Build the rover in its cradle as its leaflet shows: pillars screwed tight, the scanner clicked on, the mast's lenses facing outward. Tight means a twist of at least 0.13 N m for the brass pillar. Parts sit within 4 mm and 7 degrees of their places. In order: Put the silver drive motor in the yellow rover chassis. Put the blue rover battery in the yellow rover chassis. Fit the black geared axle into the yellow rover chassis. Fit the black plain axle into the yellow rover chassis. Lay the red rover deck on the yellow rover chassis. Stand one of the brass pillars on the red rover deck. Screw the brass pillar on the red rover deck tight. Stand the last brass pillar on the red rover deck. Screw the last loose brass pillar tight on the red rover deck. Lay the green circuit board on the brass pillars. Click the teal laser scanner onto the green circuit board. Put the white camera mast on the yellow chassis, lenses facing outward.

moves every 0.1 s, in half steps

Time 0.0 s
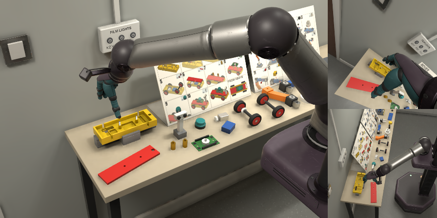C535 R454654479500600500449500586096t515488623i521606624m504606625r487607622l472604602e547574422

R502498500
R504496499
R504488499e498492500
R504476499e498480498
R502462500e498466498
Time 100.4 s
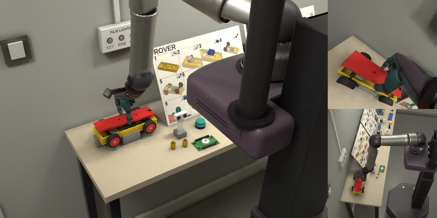C535 R458697523500600499448501585036t515507624i515573625m507545563r490542556l478542551e484559490

R502510500
R502510500
R502508500
R502508500
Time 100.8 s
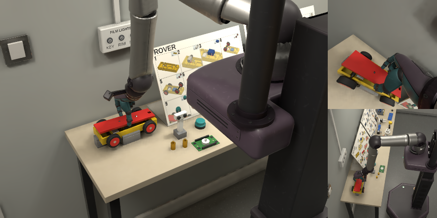C535 R458699523500600499448501585037t515507624i515573625m507545563r490542556l478542551e484561490

R502508500
R502508500
hold
hold
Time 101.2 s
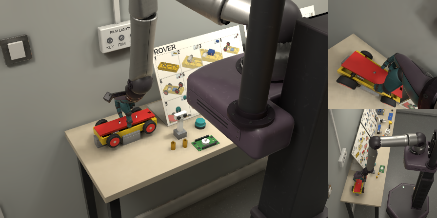C535 R457701523500600499448500585037t515507624i515573625m507545563r490542556l478542551e484562490

hold
Rt500507500i500494499
Rt500501500i500500501
Rt500498500i500502500
Rt500496500i500505500
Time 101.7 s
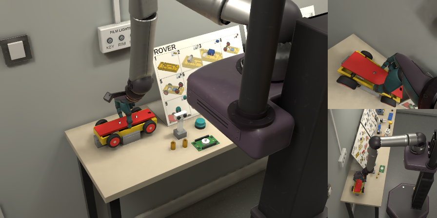C535 R457701523500600500448500585039t515505624i515574625m507545563r490542556l478542551e484562490

Rt500495500i500513500m500499503r500499502l500499501
Ri500515500m500499506r500497503l501498505
Rt500501500i500514499r500499506l500498503
Rt500506500i500503499m500500506l501498506
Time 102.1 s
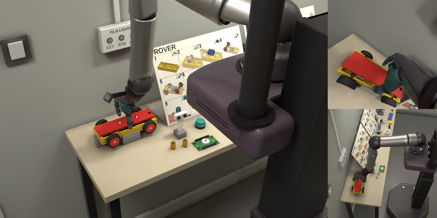C535 R457701523500600500448500585049t515502624i515589625m507544568r490540561l478540554e484563490

Ri500498500m499500506r500500503
Rr500500502l501499504
Rt500503500r500500502l500500502
Rm500500501r500500502
Rt500503500r500500502l500500501
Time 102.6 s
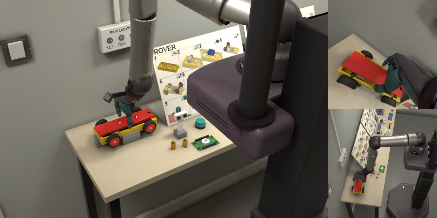C535 R457701523500600499448501585044t515506624i515586625m506544574r490540565l479539559e484562490

Rt500503500r500500502
Rt500504500
hold
R502496500
R504480499t500504500
R510462496500504500500
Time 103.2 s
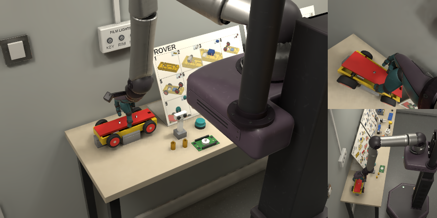C535 R458700523500600499448501585043t515507624i515586625m506544574r490540566l479539560e484562490

R540450483500514500500
R577452466500526500500t500500501
R611460450500538500500t500498500
R632470442500544500500
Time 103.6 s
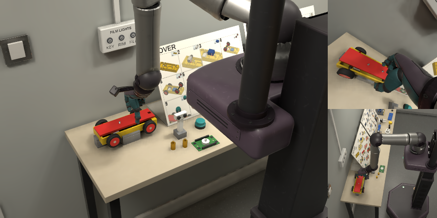C535 R466693519500600500458500591041t515509625i515586625m506544574r490540566l479539560e485554488

R639478437500548500500
R643482436500548500500
R634482440500544500500
R621484446500540498500
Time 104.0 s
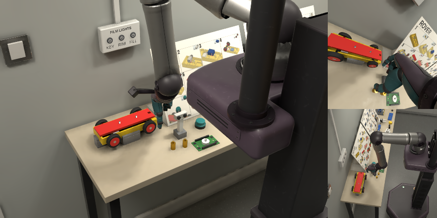C535 R491689508499600500486500599042t515508624i515586625m506544574r490540566l479539560e486551489

R594488457500532498500
R570492470500524498500
R542496483
hold
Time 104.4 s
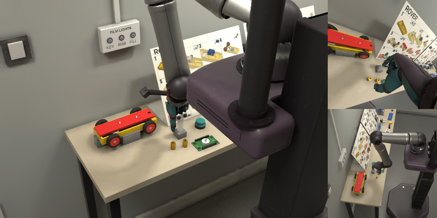C535 R501688503500600500499500600042t515508624i515586625m506544574r490540566l479539560e487552491

R510498496500502500500
hold
hold
hold
R502512500t500512500i500488500
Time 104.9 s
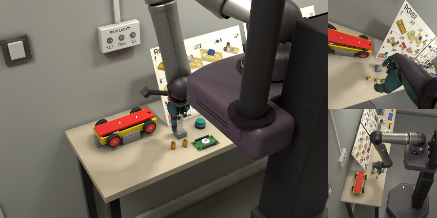C535 R502688503500600500499500600042t515508624i515586625m506544574r490540566l479539560e487552491

R502526500
R502540500t500511500i500488500
R502544500t500508500i500495500
R502546500t500501500i500495500
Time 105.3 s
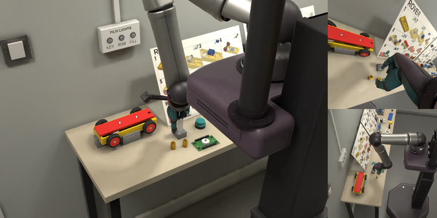C535 R502693503500600500499500600023t515521624i515573625m506544574r490540566l479539560e486558492

R502546500t500502500
R504548497t500499500i500498500
R504548497t500505499i500494499m500500499r500500499l500500499
R504548497t500502500i500498500m500500501r499500500l501500500
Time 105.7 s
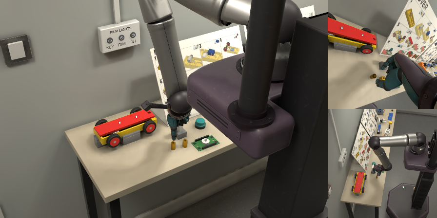C535 R502701503500600500499500600019t515522624i515570625m506544573r490540566l479539560e485566493

R502546500t501506499i501493499m500500499r500500499l500500499
R502546500t500501500i500499500m500500501r500500501l501500500
R502546500t500499500i500502500
R504540499i499504501l500500501
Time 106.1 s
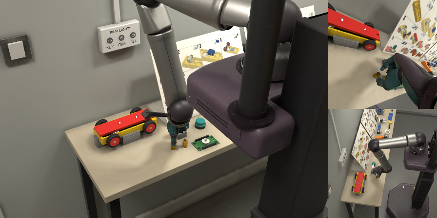C535 R502709503500600500499500600014t515525624i516567625m506544574r490540566l479539559e485574493

R502532500t500498501
R504520499
R502510500
hold
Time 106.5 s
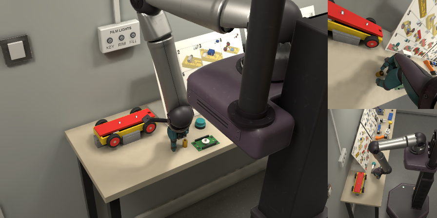C535 R502713503500600500499500600018t515523625i515570626m506544574r490540566l479539560e485579493

hold
hold
Rt500507500i500493500
hold
Ri500493500
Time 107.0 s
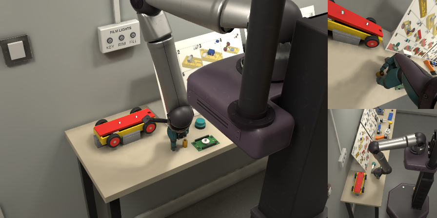C535 R502713503500600500499500600011t515528625i515565626m506544574r490540566l479539560e485579493

Rt500505500i501493500
Rt500505500i501493500
Rt500505499i500498499
Ri500494498r500500499l500500499
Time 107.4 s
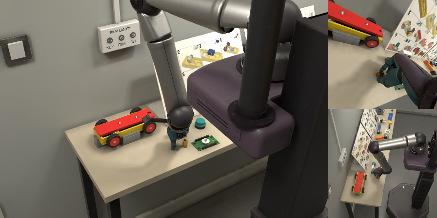C535 R502713503500600500499500600006t515532625i515561626m506544574r490540566l479539560e485579493

Rt500508497i501490496m500500497r500500497l501500498
Rt501510497i502487496l501500497
Rm500500497r500500497
Rt501511497m500500497r500500497l501500497
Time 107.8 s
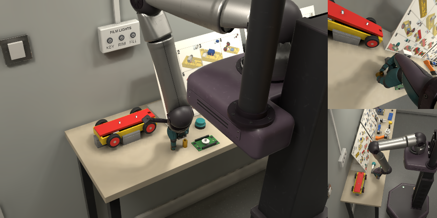C535 R502713503500600500499500600005t515531625i516559626m506544571r490540563l479539557e485579493

Rm500500497r500500497
R502496500m500500497r500500497l501500498
R502480500m500500497r500500497l500500498
R500456500
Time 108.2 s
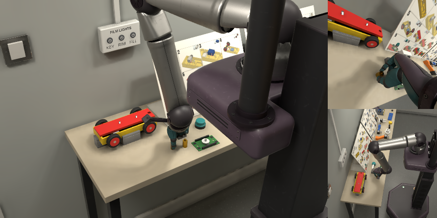C535 R502713503500600500499500600005t515531625i516559626m506544568r490540560l479539554e485578493

R490424504500496500500m500500497r500501497l500500498
R475400508500492500500
R439402521500480500500m500500497l500501498
R404418531500468500500
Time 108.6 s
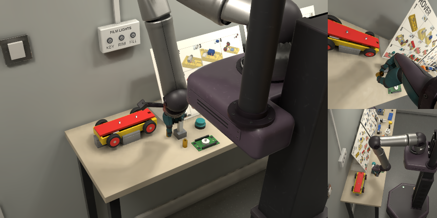C535 R496698505500600500493500600005t515531625i516559626m506544565r491541557l479540552e484564491

R373440542500460500500m500501498r499501499l500501499
R360456547500456500500
R354466550500454500500
R354472548500454500500t502511497r500502499l500501500
